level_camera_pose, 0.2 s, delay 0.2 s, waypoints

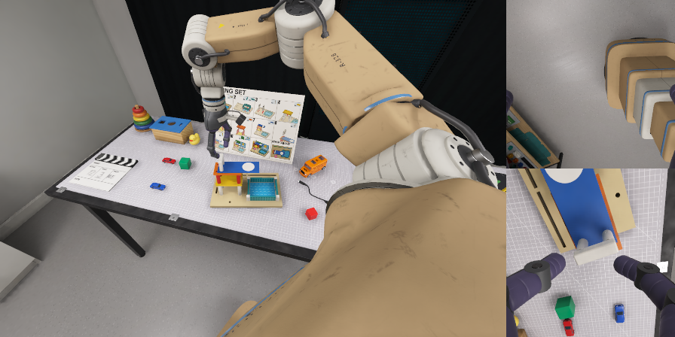R -101 398 486, 0 100 0, -39 0 -92, 40, tips 0 -29 146, 0 27 147. L -522 241 -107, 0 100 0, 64 0 77, 126, tips 0 75 146, 0 -74 147. Base. Head -50 45. Camera 1376, 0 71 71, 100 0 0
R475600371500600500461500408040t500500500i500500500 L369560223500600500564500577126t500500500i500500500 B500500500 E500500

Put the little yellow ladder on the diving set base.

R477598372500600500422501437041t500500501i500501500 E501500
